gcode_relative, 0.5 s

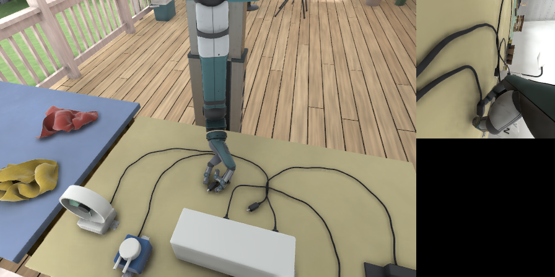R 541 141 14, 69 -34 -64, 41 91 -4, 17, tips 15 24 124, 16 69 125, 6 44 74. Camera 936 268 646, -66 -22 -72, -27 96 -5

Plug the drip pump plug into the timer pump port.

G91 G1 X0.0 Y0.0 Z0.0 A0.0 B0.0 C0.0 S5.2
M100 (thumb) 0.0 9.1 0.1
M100 (index) -0.2 -7.0 0.1
